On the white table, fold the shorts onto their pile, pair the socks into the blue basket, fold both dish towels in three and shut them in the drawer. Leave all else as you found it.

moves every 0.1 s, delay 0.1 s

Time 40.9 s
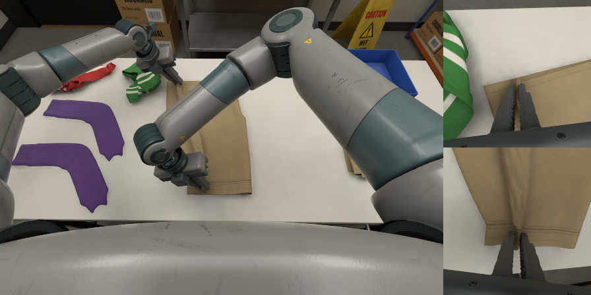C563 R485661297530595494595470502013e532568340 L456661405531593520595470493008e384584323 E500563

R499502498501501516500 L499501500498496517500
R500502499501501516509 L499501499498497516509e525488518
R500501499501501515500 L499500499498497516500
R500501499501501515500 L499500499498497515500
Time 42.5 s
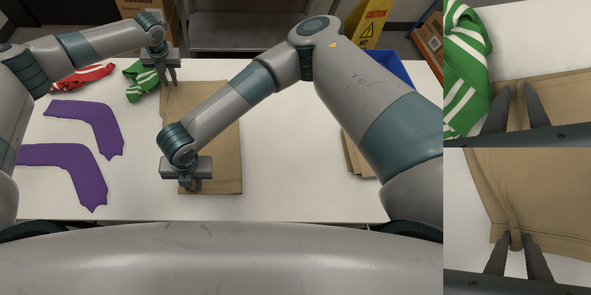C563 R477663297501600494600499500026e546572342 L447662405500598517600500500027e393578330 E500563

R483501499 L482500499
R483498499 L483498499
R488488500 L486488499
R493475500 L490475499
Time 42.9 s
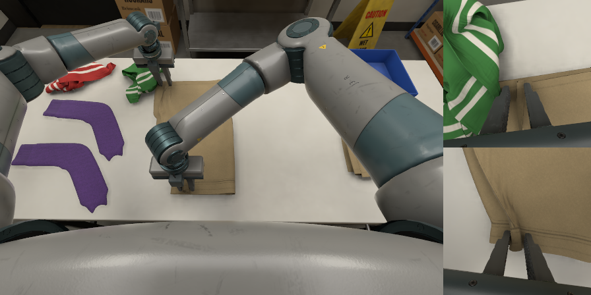C563 R470662297501600494600499500026e541573341 L441662405500598517600500500027e389578329 E500563

R497465500 L493465500e493481502
R499462499 L495462499
R500472498 L497471499
R501484498
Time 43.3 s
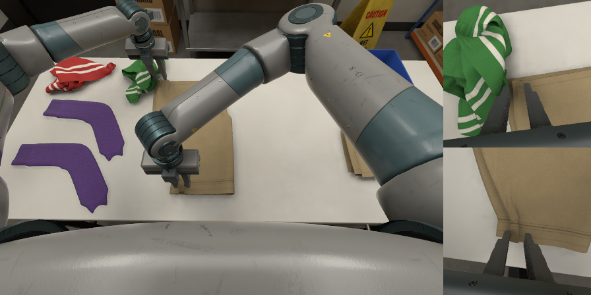C563 R469652297500600495600500500026e540567342 L438652405500598518600500500026e386573328 E500563

R501494499
hold
L501498499
hold
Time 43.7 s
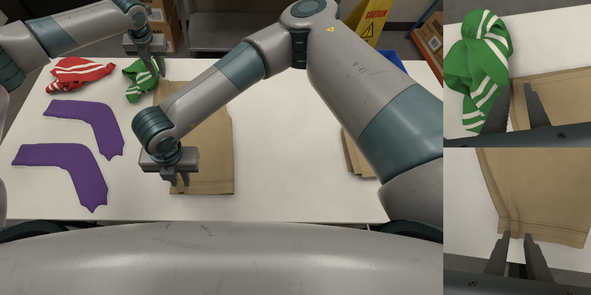C563 R469650297500600494600500500026e540564342 L438650405500598517600500500026e385571328 E500563

hold
R504498505501504500500 L501498494499504501500
R508497511501509500505 L500497489499509501505
R514495520501516500500 L500495482498516501500
R518494526500520500503 L500494477498521502503
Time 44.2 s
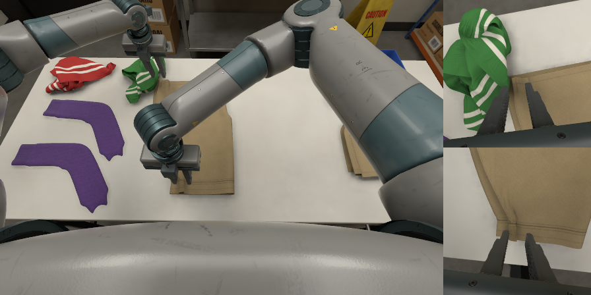C563 R470649299500600495600500494031e541564342 L438649403500599517600501494031e384570328 E500563

R520494530500523499500 L500493474498523502500
R521494532501524499503 L501493473498524502503
R521494533501525499500 L500493473498525502500
R521494533501525500503e534492502 L500494472497525502503
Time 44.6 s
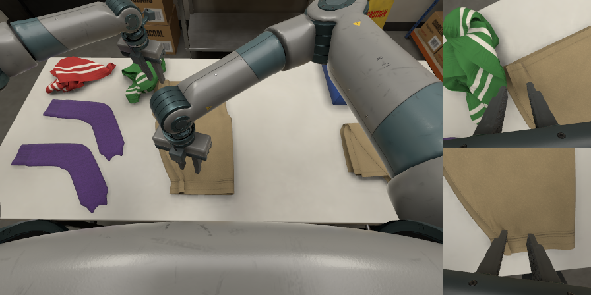C563 R476648309500600496595499469037e551563344 L438647396502599514595502469037e379569325 E500563

R521493533501525500500e533493501 L500494472497525502500
R522493533501525499503e531494500 L500493472497525502503
R522493532501525499500e529496499 L500493473498525503500
R522494532501525499503e530494499 L500493472498525503503
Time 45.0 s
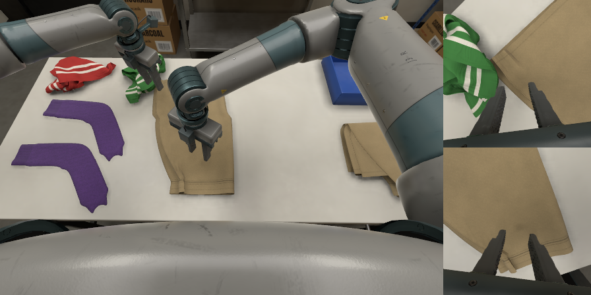C563 R483646320499600496583499444043e562561344 L437646387503599511582503443043e374568322 E500563

R521494533501525500500e528495498 L500493472497525502500
R521493533501525500503 L499493472497525502503
R521493532501525500500 L500493473497525502500e492492495
R522493532501525499504 L500493472498525502504e492491495
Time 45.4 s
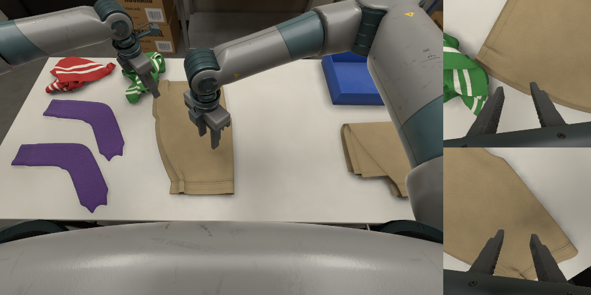C563 R489644331499600497563499423049e571559344 L437644378503600507563504422049e371565319 E500563

R522494533501525499500 L499493472497525502500
R522493533501525499503 L499493472497525502500
R522493533502525499500 L499493473497525503500
R522493533502525499503 L499494472498525503506
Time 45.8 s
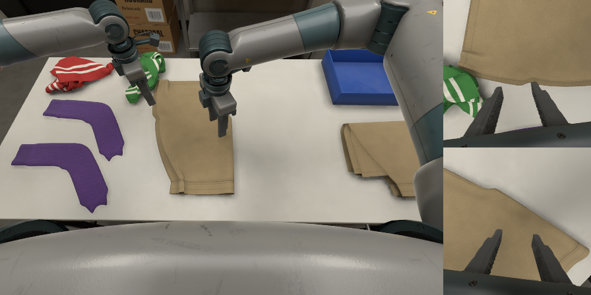C563 R496642342499600498539499408056e579557343 L436642370503600504539503408053e367562317 E500563

R522494533501525499500 L500494472498525502500
R521494531501524500500 L500493473498524502500
R518494526501521500500 L499494477498520502500
R514495520501516500500 L499495482498516502500
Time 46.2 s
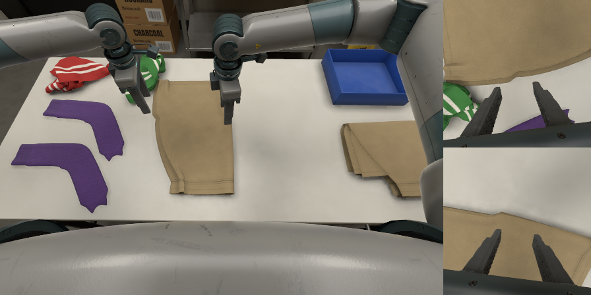C563 R503640352500600500512500401059e585556341 L436640361501600501512501401059e365561315 E500563

R509497512501510500500 L500497489
L501498494499505500500
hold
hold
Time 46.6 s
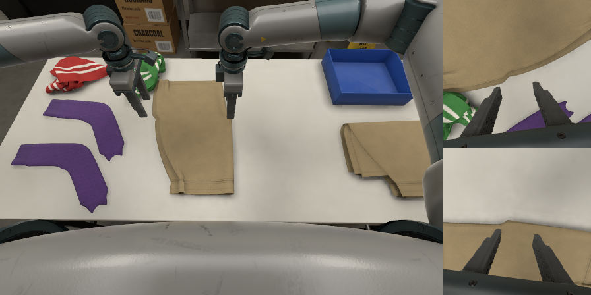C563 R506639357500600500500500400059e588556341 L436639358500600500500500400059e364560314 E500563

hold
R500507498 L504506499
R498516498500500500503 L508515498500500501503
R496527497 L513527497
R495535497 L517535496
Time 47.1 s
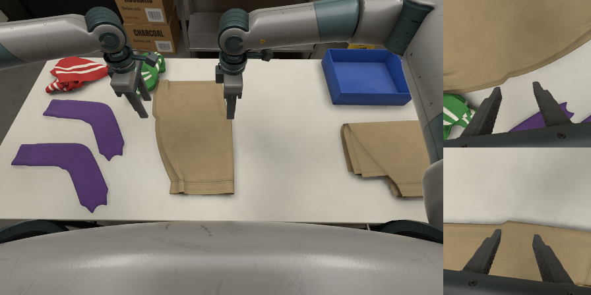C563 R505641357500600501500501400062e588557341 L436641358500600500500500400062e364561314 E500563

R495541497 L519541495e516521510
R495542496500500500500 L520541495
R495536497 L517536496
R497527497500500500503 L514527497501500500503
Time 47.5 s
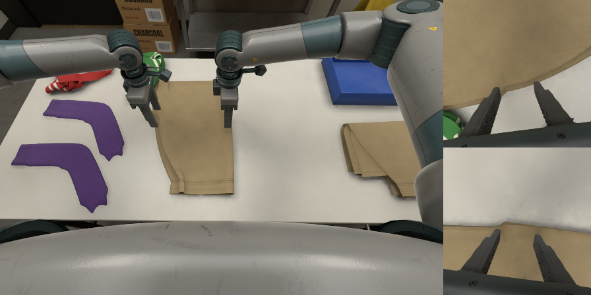C563 R503654356500600500500500400062e585565340 L442654356499600499500499400062e369568317 E500563

R498516498 L509516497
hold
R500502499500500500497
hold
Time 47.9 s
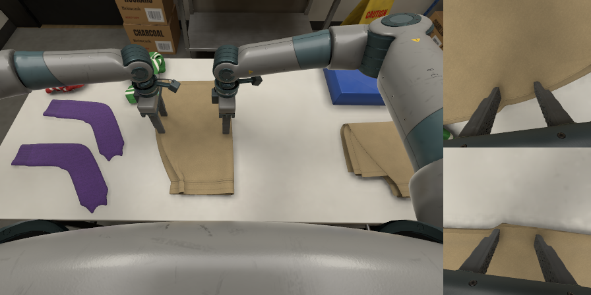C563 R502661355500600500500500400065e582570340 L445661356499600500500500400065e372572319 E500563

hold
R501499499
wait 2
R501499499500500500503
L500500499
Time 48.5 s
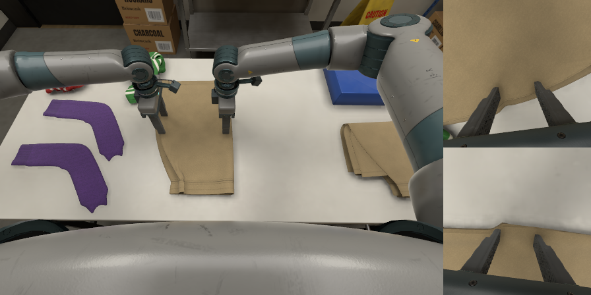C563 R502661355500600500500500400062e582570340 L445661356499600500500500400065e372572319 E500563

R501503499 L500503499
R501506499500500500497 L500507499
R501509499 L501509499
R501509499 L501509500500500500497
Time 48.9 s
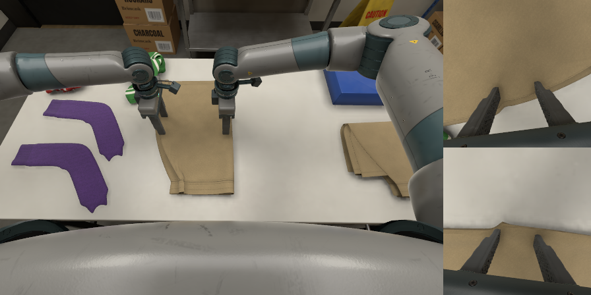C563 R502662356500600500500500400062e582570340 L445662356499600500500500400065e372573319 E500563

R501507499 L501507500
R502505499 L501506499
R502503499 L501505499
R502503499500500500503 L501503499
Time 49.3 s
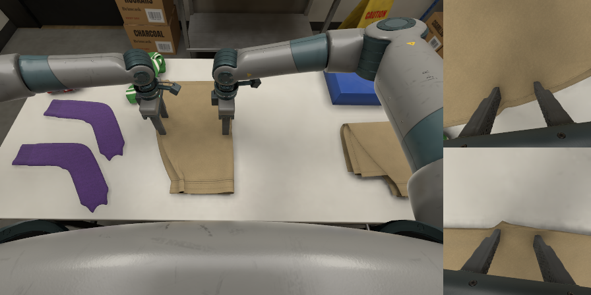C563 R502663356500600500500500400062e582571341 L445664357500600500500500400062e373574319 E500563

R502503499500500500503
hold
hold
L500503499500500500503
hold
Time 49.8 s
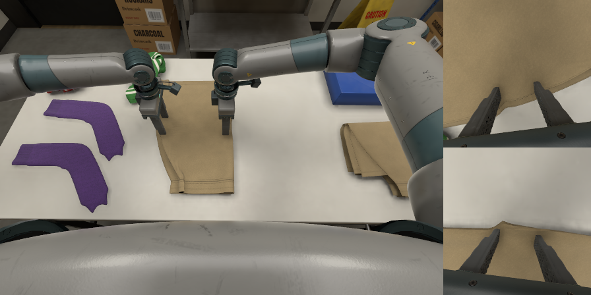C563 R502663356500600500501500400065e582571340 L445664356499600500500500400062e373574319 E500563

hold
L500503498500500500497
hold
hold
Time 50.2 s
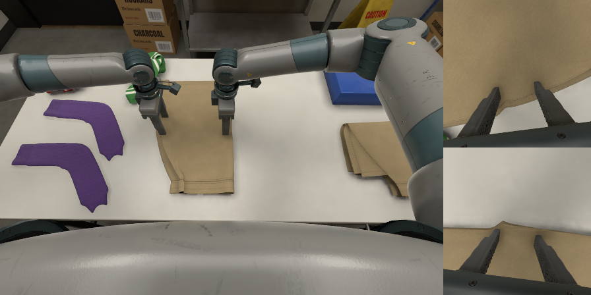C563 R502663356500600500501500400065e582571340 L445664356500600500500500400062e373574319 E500563

R502503499500500500490 L501503498500500500490
L501503498500500500490
L500502499
hold
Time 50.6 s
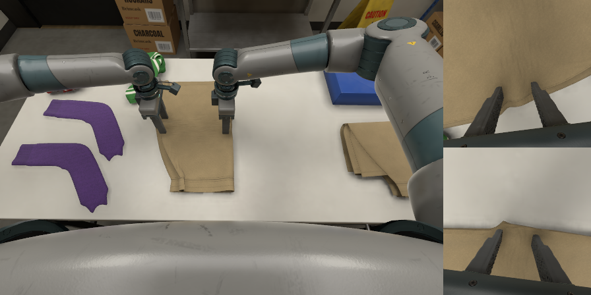C563 R502663356500600500501500400055e582571340 L445664356500600500500500400053e372574319 E500563

R501503498500500500490 L500503499500500501490
L500503498500500501490
R501503498499500500490 L500502498500500501490
L500502498500500500490
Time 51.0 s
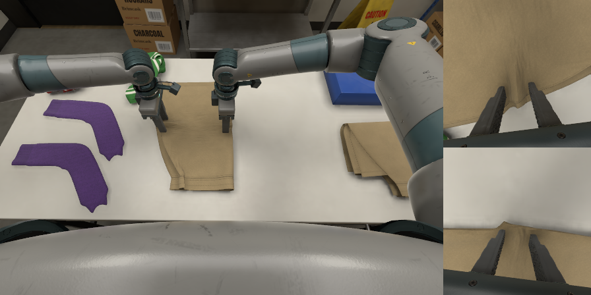C563 R502663356500600500501500400045e582571340 L445663356500600500500500400043e372574319 E500563

R501502499500500500490 L500503499499500500490
R501502499500500500490 L500503499499500500490
R501503499500500500490 L500502498500500500490
R501503499499500500490 L500502498500500501490
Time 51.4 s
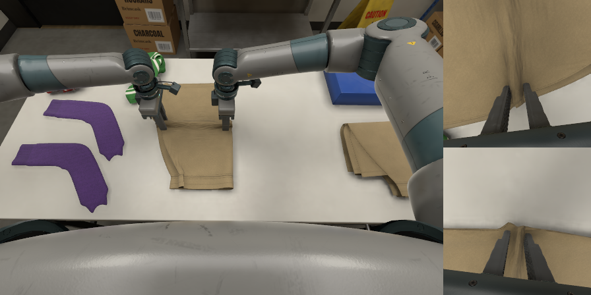C563 R502663356500600500501500400027e582571340 L445663356500600500500500400024e372574319 E500563

R501503498499500500491 L500503498500500501492
L500503499500500501492
R502503498500500500494 L500502499500500500494
R502503498500500500494 L500502498500500500494
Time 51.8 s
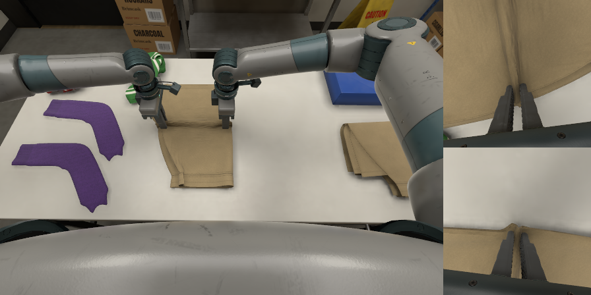C563 R502663356500600500501500400013e582571340 L445663356500600500500500400012e372574319 E500563

R502503498500501500495
R502503498500501500495 L500503498
hold
hold
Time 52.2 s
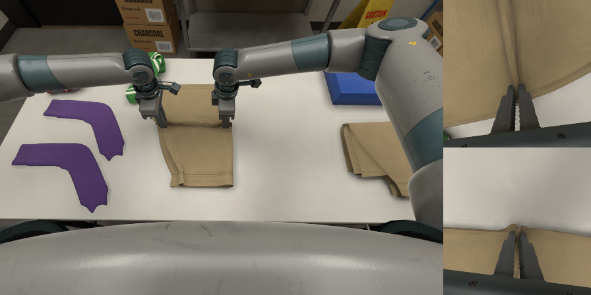C563 R502663356500600500500500400009e582571340 L446663356500600501500501400007e372574319 E500563

R502503499499500499500
hold
hold
hold
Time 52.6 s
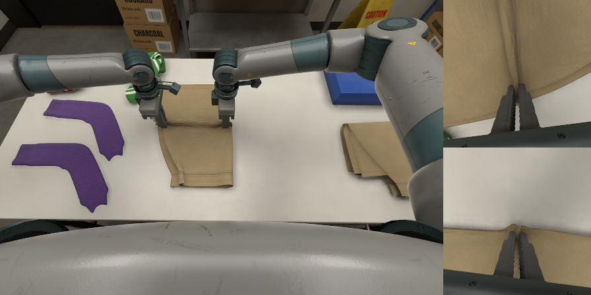C563 R502663356500600500500500400009e582571340 L446663356500600501500501400007e372574319 E500563

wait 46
R502498497 L500496497
R502491497 L500489496
R502481495 L500479495
R502472494500500500500 L500470494
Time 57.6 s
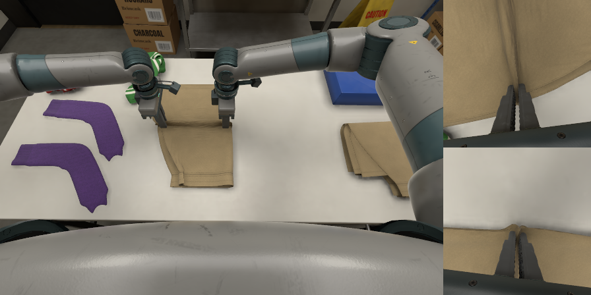C563 R502662355500600500500500400007e582571340 L446662356500600500500500400007e372574318 E500563

R502466494 L500465494499500501500
R502466494 L500465493
R501470495 L501470495
R501477496 L501476496
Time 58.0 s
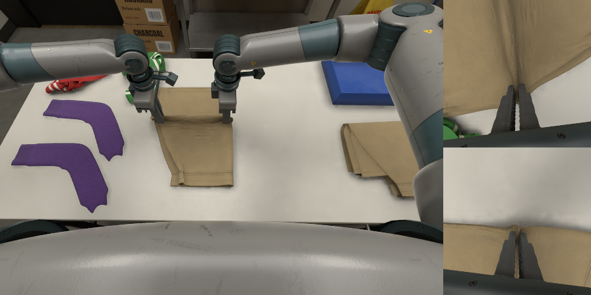C563 R502651354500600500500500400007e584565341 L446651354500600500500500400007e370569318 E500563

R501486497
L500492498
hold
hold
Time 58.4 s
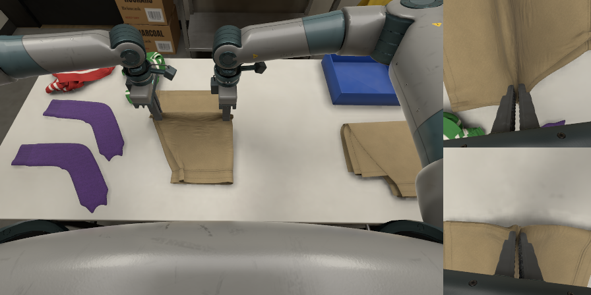C563 R502647353500600500500500400007e585562341 L446647353499600499500499400007e370566318 E500563

R501499499
hold
R501495497 L500495496
R501488493 L501488492
R502478487 L501478487
R502468481 L502468481
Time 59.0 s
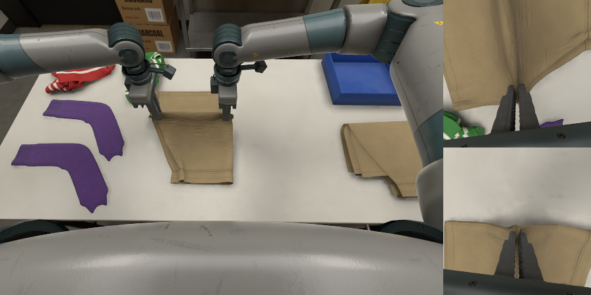C563 R502645352500600500500500400007e585561341 L446645352499600499500499400007e369565318 E500563

R503461477 L502461477e493478498
R503458474 L502457475
R503457474 L502457474500500500500
R503457474e502472501 L503457474
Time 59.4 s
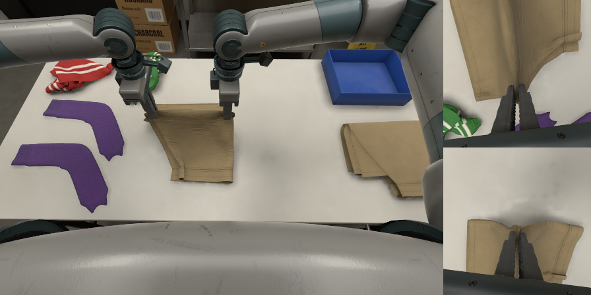C563 R503635346500600500500500400007e587555341 L446635346499600500500500400007e367559317 E500563

R505458474 L504458473
R507459473 L507459473
R512461472 L511461471
R516463471 L516463471
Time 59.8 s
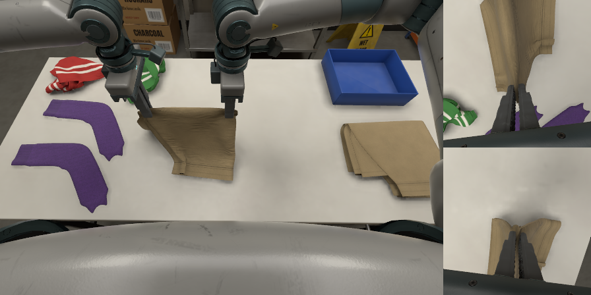C563 R504620337500600500500500400007e588546341 L447619337500600500500500400007e365552316 E500563

R520466470 L520466470500501500500
R523467470 L523467470
R524468469 L524468469
R525468469 L525468469
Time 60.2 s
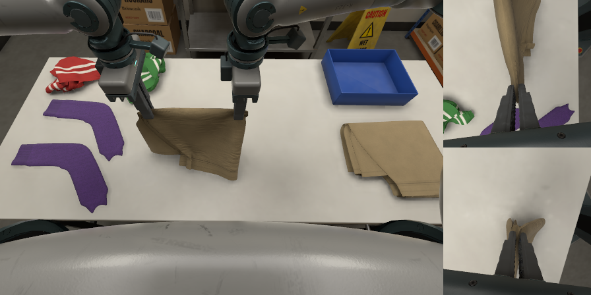C563 R510609328500600500500500400007e593538339 L453608328500600501500501400007e369546319 E500563

R525469469 L525468469
R526468469e521475487 L526469468
R523471472 L523472471499500500500
R519476477 L519477476
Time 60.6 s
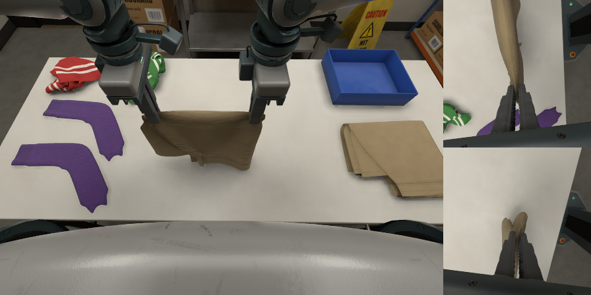C563 R518599318500600500500500400007e600531335 L461598318500600501500501400007e377538325 E500563

R513484484 L513484483
R507491491
hold
hold
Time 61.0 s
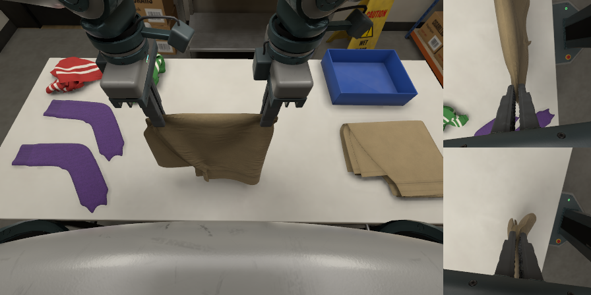C563 R522594313500600500500500400007e604526333 L465594313500600500500500400007e383533329 E500563

hold
hold
hold
hold
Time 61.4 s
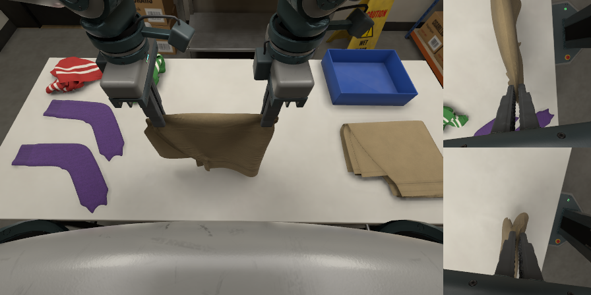C563 R522594313500600500500500400007e604526332 L465594313500600500500500400007e383533329 E500563

hold
hold
hold
hold
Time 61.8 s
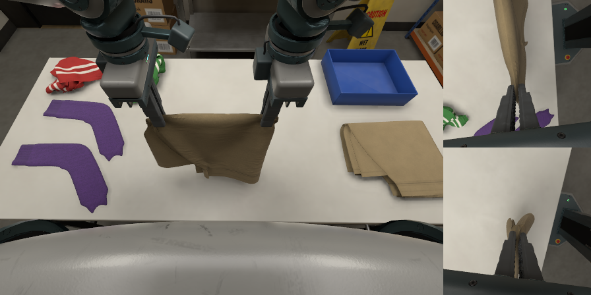C563 R522594313500600500500500400007e604526332 L465594313500600500500500400007e383533329 E500563

hold
hold
hold
hold
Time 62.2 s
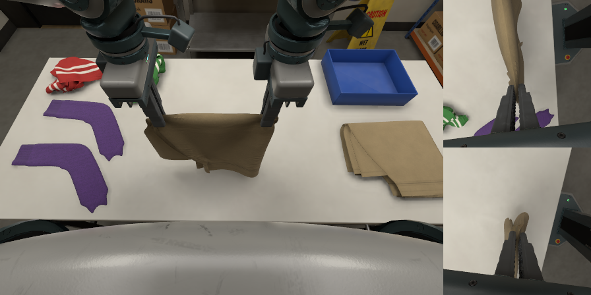C563 R522594313500600500500500400007e604526332 L465594313500600500500500400007e383533329 E500563

hold
hold
hold
hold
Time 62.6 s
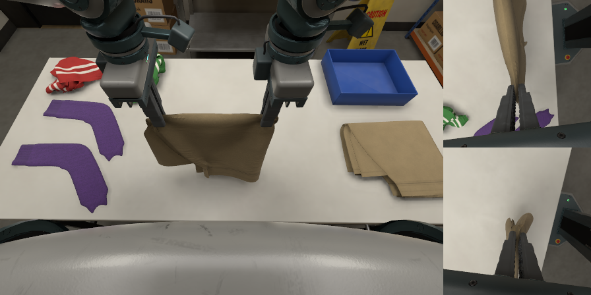C563 R522594313500600500500500400007e604526332 L465594313500600500500500400007e383533329 E500563

hold
hold
hold
hold
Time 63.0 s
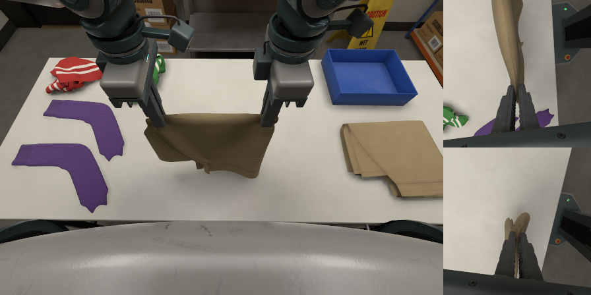C563 R522594313500600500500500400007e604526332 L465594313500600500500500400007e383533329 E500563

hold
hold
hold
hold
